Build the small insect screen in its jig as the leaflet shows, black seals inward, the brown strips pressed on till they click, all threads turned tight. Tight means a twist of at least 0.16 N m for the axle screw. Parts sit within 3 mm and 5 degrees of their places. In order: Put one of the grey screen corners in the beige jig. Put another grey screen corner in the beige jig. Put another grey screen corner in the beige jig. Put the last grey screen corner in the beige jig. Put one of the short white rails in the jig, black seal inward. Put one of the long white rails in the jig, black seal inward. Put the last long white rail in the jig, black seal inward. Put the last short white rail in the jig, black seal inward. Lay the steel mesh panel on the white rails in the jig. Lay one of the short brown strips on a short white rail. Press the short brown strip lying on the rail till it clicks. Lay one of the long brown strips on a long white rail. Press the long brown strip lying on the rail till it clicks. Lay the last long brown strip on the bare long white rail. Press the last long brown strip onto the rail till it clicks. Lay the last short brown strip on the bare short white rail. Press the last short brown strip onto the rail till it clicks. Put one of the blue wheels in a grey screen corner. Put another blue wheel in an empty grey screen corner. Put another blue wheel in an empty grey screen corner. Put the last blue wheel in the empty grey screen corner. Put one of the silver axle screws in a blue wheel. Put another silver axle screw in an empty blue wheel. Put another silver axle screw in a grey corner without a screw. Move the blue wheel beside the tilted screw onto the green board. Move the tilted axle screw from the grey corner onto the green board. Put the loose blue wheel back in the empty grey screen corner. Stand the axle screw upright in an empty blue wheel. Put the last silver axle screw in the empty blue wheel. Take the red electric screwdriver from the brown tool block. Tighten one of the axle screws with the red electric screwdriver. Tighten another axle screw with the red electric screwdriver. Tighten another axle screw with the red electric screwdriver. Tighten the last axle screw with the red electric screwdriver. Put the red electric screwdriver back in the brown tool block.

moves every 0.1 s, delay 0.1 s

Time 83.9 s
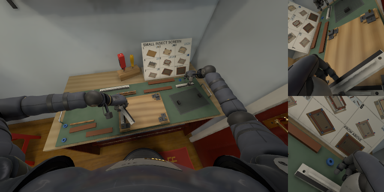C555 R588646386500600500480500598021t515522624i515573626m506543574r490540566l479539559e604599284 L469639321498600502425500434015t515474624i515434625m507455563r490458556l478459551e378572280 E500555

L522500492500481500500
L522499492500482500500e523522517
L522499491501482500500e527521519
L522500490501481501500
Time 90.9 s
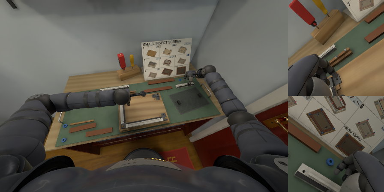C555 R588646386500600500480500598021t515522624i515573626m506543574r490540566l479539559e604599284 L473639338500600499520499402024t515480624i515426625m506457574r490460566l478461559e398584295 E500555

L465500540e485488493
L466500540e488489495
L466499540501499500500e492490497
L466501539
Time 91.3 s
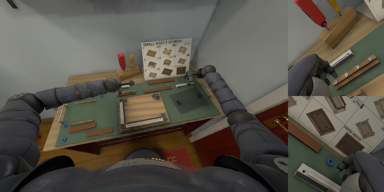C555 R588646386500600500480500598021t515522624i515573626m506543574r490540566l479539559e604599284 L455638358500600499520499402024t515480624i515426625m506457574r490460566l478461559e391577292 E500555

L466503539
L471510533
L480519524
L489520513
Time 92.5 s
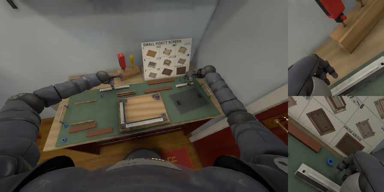C555 R588646387500600500480500598021t515522624i515573626m506543574r490540566l479539559e604599284 L440649375500600499521499402024t515480624i515426625m506457574r490460566l478461559e393581293 E500555

L500512501e503502502
L500509500
L500505500
L500503499
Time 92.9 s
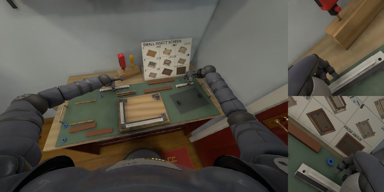C555 R588646386500600500480500598021t515522624i515573626m506543574r490540566l479539559e604599284 L440653376500600500521499402024t515480624i515426625m506457574r490460566l478461559e394581293 E500555

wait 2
L500501500
Lt500497500i500504500
Lt500496500i500505500
hold
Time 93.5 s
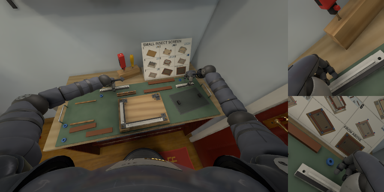C555 R588646387500600500480500598021t515522624i515573626m506543574r490540566l479539559e604599284 L440654376500600500521500402022t515479624i515426625m506457574r490460566l478461559e394582293 E500555

Lt500497501i500505500
Lt500497501i500506500
Lt500496500
Lt500495500i500507500
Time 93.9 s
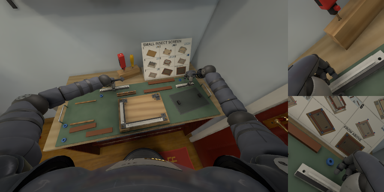C555 R588646387500600500480500598021t515522624i515573626m506543574r490540566l479539559e604599284 L440653376500600500521500402018t515476625i515429626m506457574r490460566l478461559e394582293 E500555

Lt500494500i500507500
Lt501497499i501505499
Lt501493498i502509497m500499499r500500499l501500499
Lt501489497i502513496m500500497r500500497l501500497
Lt501488497
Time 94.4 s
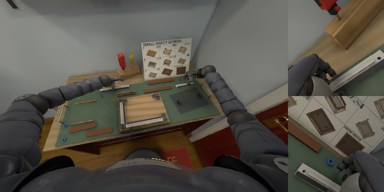C555 R588646387500600500480500598021t515522624i515573626m506543574r490540566l479539559e604599284 L440654376500600500521500402014t515473625i515432626m506456573r490460565l479461559e394581293 E500555

Lm500500497r500500497l501500497
L500501499500500501500m500500497r500500497l501499497
L500500500m500500497
L500493500m500500497r500500497l500500498
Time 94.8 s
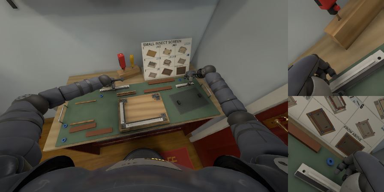C555 R588646387500600500480500598021t515522624i515573626m506543574r490540566l479539559e604599284 L440654376500600500521500402013t515473624i515433625m506457570r490460562l479461555e394582293 E500555

L500485500m500500497r500499497l500500498
L503475499
L510470495i502512497m500500497r500499498l500499498
L523473489
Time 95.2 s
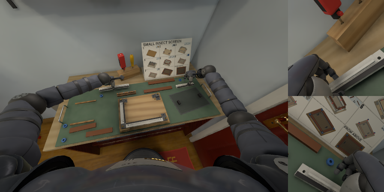C555 R588646386500600500480500598021t515522624i515573626m506543574r490540566l479539559e604599284 L441646375500600500521500402013t515473624i515433625m506457566r490459558l479460553e392578293 E500555

L536480482500501501500e508495509
L544488479m500499499r499499499l500499499
L546495478499500501500
L546500478499500501500
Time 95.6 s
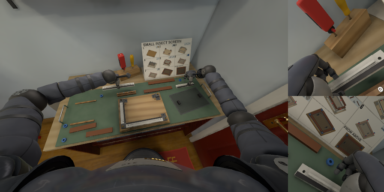C555 R588646387500600500480500598021t515522624i515573626m506543574r490540566l479539559e604599284 L457639367499600500520500402013t515473624i515433625m506456563r490459557l478459551e398579298 E500555

L546500478m500499499r500498499e527508515
L546500477499500501500e529507515
L546500477e532508514
L544503479500501501500
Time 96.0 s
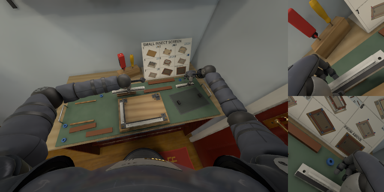C555 R588646386500600500480500598021t515522624i515573626m506543574r490540566l479539559e604599284 L478638357497600499520500402014t515473624i515433625m506455562r490457556l478459551e411582304 E500555

L538506481500501501500
L526512487
L513517493
L505513497
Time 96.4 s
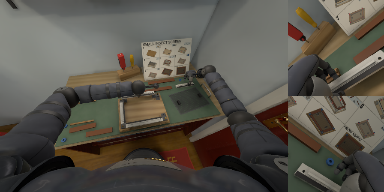C555 R588646387500600500480500598021t515522624i515573626m506543574r490540566l479539559e603599284 L492643350496600499519500402014t515473624i515433625m506455562r490457556l478459551e420588306 E500555

hold
hold
L499500500
hold
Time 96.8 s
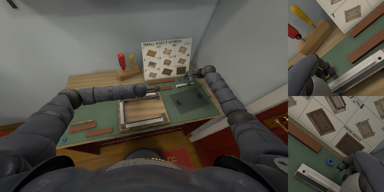C555 R588646387500600500480500598021t515522624i515573626m506543574r490540566l479539559e604599284 L493645350496600499519500402014t515473624i515433625m506455562r490457556l478459551e421588305 E500555

L500502500500500501500
L500503500500499502500
L500504499
L501504499
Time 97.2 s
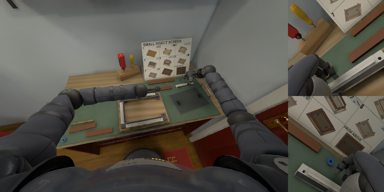C555 R588646386500600500480500598021t515522624i515573626m506543574r490540566l479539559e604599284 L493646350494600499520500402014t515473624i515433625m506455562r490457556l478459551e422589305 E500555

L501503499
hold
L500500501
L501500502
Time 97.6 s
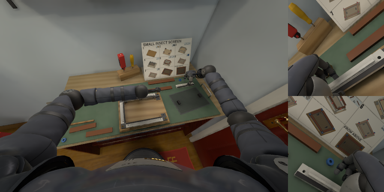C555 R588646386500600500480500598021t515522624i515573626m506543574r490540566l479539559e604599284 L493647350494600499520500402014t515473624i515433625m506455562r490457556l478459551e422589305 E500555

L501501501
L501502499
L501503499500500499500
L500503500501500498500
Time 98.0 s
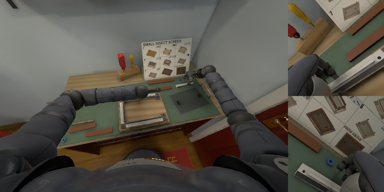C555 R588646386500600500480500598021t515522624i515573626m506543574r490540566l479539559e604599284 L493648350495600499520500402014t515473624i515433625m506455562r490457556l478459551e423590305 E500555

L499502500501500498500e496498500
L499501499500501498500
L498501500500500498500
L498501501
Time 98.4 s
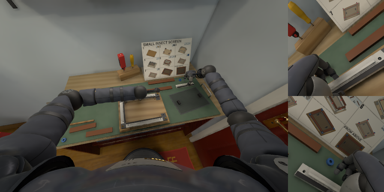C555 R588646387500600500480500598021t515522624i515573626m506543574r490540566l479539559e604599284 L493649350498600500520500402014t515473624i515433625m506455562r490457556l478459551e421589305 E500555

L499501500
L500502498
L500502500
L500501502
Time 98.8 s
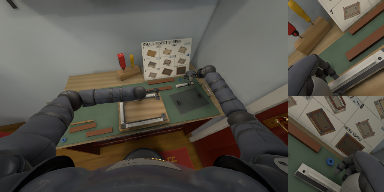C555 R588646387500600500480500598021t515522624i515573626m506543574r490540566l479539559e604599284 L493649350498600500520500402014t515473624i516433625m506455562r490457556l478459551e421590304 E500555

L500500500
L500500498
L500501499
L500501501
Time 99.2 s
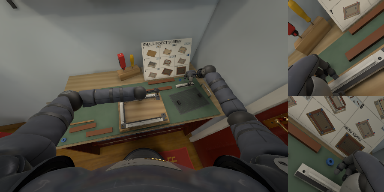C555 R588646386500600500480500598021t515522624i515573626m506543574r490540566l479539559e604599284 L493650350498600500520500402014t515473624i516433625m506455562r490457556l478459551e421590304 E500555

hold
hold
L500501500
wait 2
Rt500498500i500501500 Lt501494499i500506499
Lt500501500i500501500
Lt500502500i500499500
Lt500503500i500497500
Lt500503500i500496500
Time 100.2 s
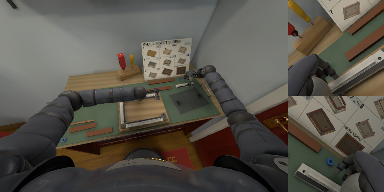C555 R588646387500600500480500598023t514520624i515574626m506543574r490540566l479539559e604599284 L493650350498600500520500402017t515475625i515432626m506455562r490457556l478459551e421590304 E500555

Lt500505500i500495500m500501503r500501502l500501501
Lm500501506r500500504l500502505
Lr500501504
Lm500500506r500503504
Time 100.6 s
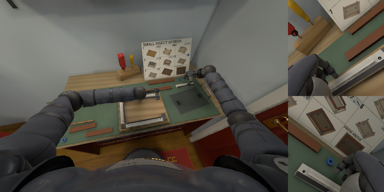C555 R588646387500600500480500598023t514520624i515574626m506543574r490540566l479539559e604599284 L493650350498600500520500402024t515480625i515427626m506456567r490457559l478460554e421590304 E500555

Lm500500506r500503504l501500502
R500504499 L500494500r500501504
R501512498500499499500 L500485500r500499503l501500502
R501516498500498499500 L500476500m500500501r500500502l500500502
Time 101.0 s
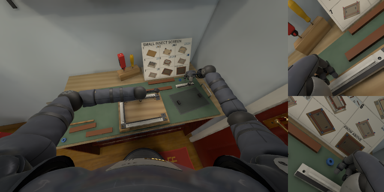C555 R588647386500600500480500598023t514520624i515574626m506543574r490540566l479539559e603600284 L493648350498600500520500402024t515480625i515426626m506456573r490460564l479461557e421589305 E500555

R500514499 L500469500m500500501r500500502
R499511499 L500474499l500500502e497487505
R500508500 L499488500
R500505500 L499498500
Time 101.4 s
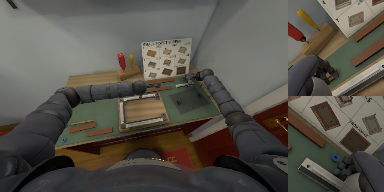C555 R588653386500600500479500598023t514520624i515574626m506543574r490540566l479539559e602601284 L493637350499600500520501402024t515480625i515426626m506456574r490460566l478461559e419585307 E500555

hold
hold
Rt500505500i500495500
hold
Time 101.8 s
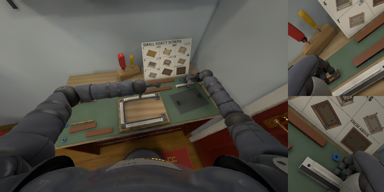C555 R588654386500600500479500598022t515521624i515573626m506543574r490540566l479539559e602601284 L493637350498600500520500402024t515480625i515426626m506456574r490460566l479461560e419585307 E500555

Rt500505500i500494500
Rt500504500i500494500
Rt500504500i500493500
Rt500504500i500493499
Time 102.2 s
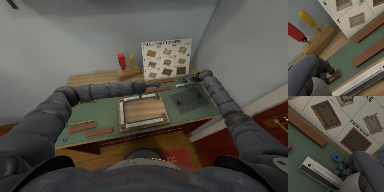C555 R588654386500600501479499598015t515526624i515569626m506543574r490540566l479539559e602601284 L493637350498600500520500402024t515480625i515426626m506456574r490460566l479461560e420585307 E500555

Rt501501500i501495499
Rt501506499i502492498m500500499r500500499
Rt501510497i502488497m500500497r500500497l500500497
Rt501512497i502487497l501500497
Rt501512497m500500497r500500497 L491499498500502500500
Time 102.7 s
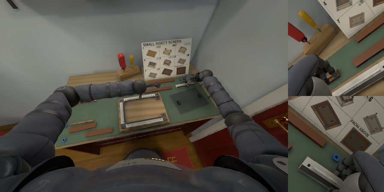C555 R588654386500600500479500598013t515527624i515567626m506544572r490540564l479539558e602601284 L493637350498600500520500402024t515480625i515426626m506456574r490460566l479461560e420585307 E500555

Ri502487496m500500497r500500497l501501498 L474497495500504500500
Rm500500497l500500498e505495501 L471496494500504499500
Ri501487497m500500497r500500497l500500498e512488502 L484498497
Rm500500497r500500497l500500498e514484503
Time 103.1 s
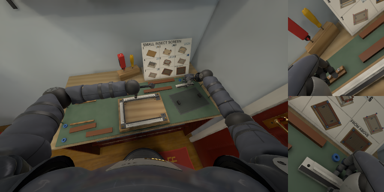C555 R588654386500600500479500598013t515527624i516567625m506544569r491540561l479540555e603601284 L485636349499600500516500401024t515480625i515426626m506456574r490460566l479461560e410584303 E500555

Re513482504
Rm500500497r499501498l500501498e511482504
Re510482505
Re509482505
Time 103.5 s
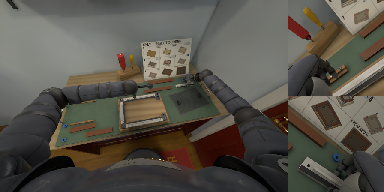C555 R588654386500600500479500598013t515527624i515566626m506544566r490540558l479540553e608593285 L484636348499600500516500401024t515480625i515426626m506456574r490460566l479461560e409583303 E500555

Rm500501498r500501499l500501499e508482506
Re506482506
Re505482507 L500500500
Rr500501499e504482507
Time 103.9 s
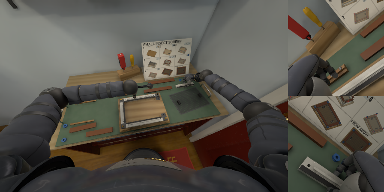C555 R588654386500600500479500598014t515527624i515566626m506545563r490541557l478541551e613583289 L484636348499600500516500401024t515480625i515426626m506456574r490460566l479461560e409584303 E500555

Re503483507
Re501484508
Re500483508
Re499483509
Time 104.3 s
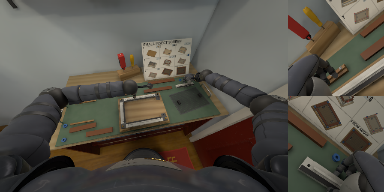C555 R588654386500600500479500598014t515527624i515566626m506545563r490542556l478542551e614575292 L484636348499600500516500401024t515480625i515426626m506456574r490460566l479461560e409583303 E500555

Re499483507
Re497484509
Re496483509
R500496500 L488499497500502500500
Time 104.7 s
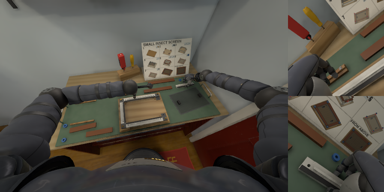C555 R588654386500600500479500598014t515527624i515566626m506545563r490542556l478542551e613570294 L484636348499600500516500401024t515480625i515426626m506456574r490460566l479461560e409584303 E500555

R500489500e502488501 L468496491500505500500e466490484
R497479499500504500500e505482499 L454494486500506500500e453484475
R493471495500510500500e507477497 L451494483500507500500e452484469
R487472489499515499500 L452494482500507500500e454483465
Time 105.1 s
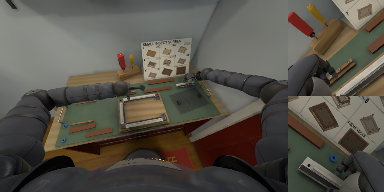C555 R588648385500600500483500599014t515527624i515567626m506545563r490542556l478542551e615560294 L469635344499600500508500400024t515480625i515426626m506456574r490460566l479461560e391578292 E500555

R482479484500517499500 L454494481500507500500
R479487481500518499500 L455494481499507500500
R477491479500519500500 L456494479499506500500
R475495478500519500500 L455494478500506499500
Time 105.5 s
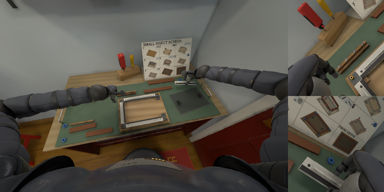C555 R581640379502600499506500600014t515527624i515567626m506545563r490542556l478542551e617556293 L451632337499600500499500400024t515480625i515426626m506456574r490460566l479461560e378572279 E500555

R474498478500518499500 L455495476500507499500
R474500478500518499500 L456495475500507500500
R475501478499518499500 L457495474500507500500
R475501477499518499500e486503513 L458495472499507500500
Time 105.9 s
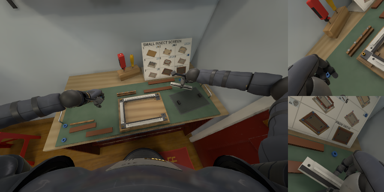C555 R569638368503600499536500593014t515527624i515567626m506545563r490542556l478542551e614559296 L429629325499600501487501401024t515480625i515426626m506456574r490460566l479461560e364558249 E500555

R475500477499518500500e483501515 L458494471499506500500
R475500477499518499500 L459494470500506500500
R475500478499518499500 L460495469500507500500
R475500478499518499500 L464496470499506500500e507472456
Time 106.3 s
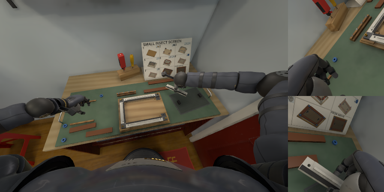C555 R559638359503600498558500582014t515527624i515567626m506545563r490542556l478542551e608560301 L413627313499600500479500402024t515480625i515426626m506456574r490460566l479461560e362548231 E500555

R475500477499518500500e475504516 L469495473499505500500e509475465
R475500477499518500500e474505515 L479497482500504500500
R475500478499518499500e474509513 L491499493
R475501479498518499500e474512511 L499500499
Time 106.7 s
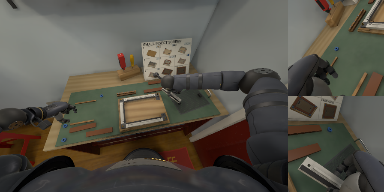C555 R547638348503600496580500560014t515527624i515567626m506545563r490542556l478542551e594564309 L400625302500600500471500404024t515480625i515426626m506456574r490460566l479461560e366537215 E500555

R475501479498518500500e474514509
R475502478499518500500e474509509
R476504477499518499500e471500511
R481509481499516499500e472496510
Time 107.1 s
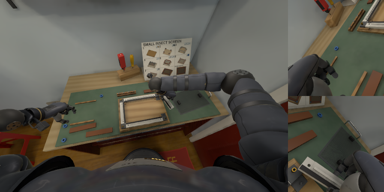C555 R537639339502600494592500539014t515527624i515567626m506545563r490542556l478542551e586568312 L400625302500600500471500404024t515480625i515426626m506456574r490460566l479461560e366537215 E500555

R487517489499514500500e480504505
R493516494499509501500
hold
R501501500
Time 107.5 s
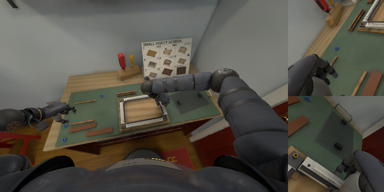C555 R531645333501600492598500519014t515527624i515567626m506545563r490542556l478542551e577569314 L400625302500600500471500404024t515480625i515426626m506456574r490460566l479461560e366537215 E500555

R501500500500500500500
hold
R500501500
R500502500500499499500
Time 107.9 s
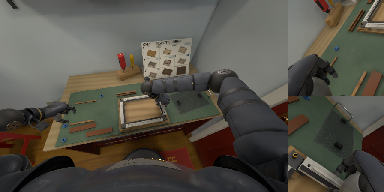C555 R531645333501600492598500519014t515527624i515567626m506545563r490542556l478542551e577569314 L400625302500600500471500404024t515480625i515426626m506456574r490460566l479461560e366537215 E500555

R500503500
R500504501
R500504501
R499502500
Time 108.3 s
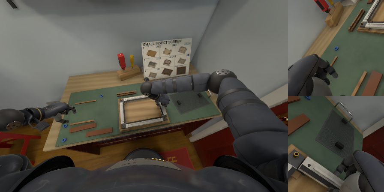C555 R531647334502600492598499520014t515527624i515567626m506545563r490542556l478542551e576570314 L400625302500600500471500404024t515480625i515426626m506456574r490460566l479461560e366537215 E500555

R500501501
hold
R501501501
R500501501
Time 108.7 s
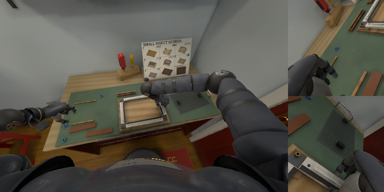C555 R531647334502600492598499520014t515527624i515567626m506545563r490542556l478542551e576571314 L400625302500600500471500404024t515480625i515426626m506456574r490460566l479461560e366537215 E500555

R499502501501500500500
R499503500503500500500
R500503499504500501500
R500502499504500501500
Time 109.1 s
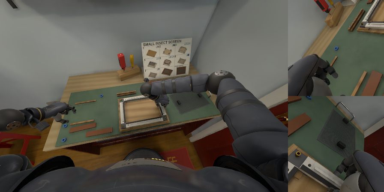C555 R530648334502600495598499520014t514527624i515567626m506545563r490542556l478542551e576571314 L400625302500600500471500404024t515480625i515426626m506456574r490460566l479461560e366537215 E500555

R501502498503500500500
R502502498502500500500
hold
R499502500
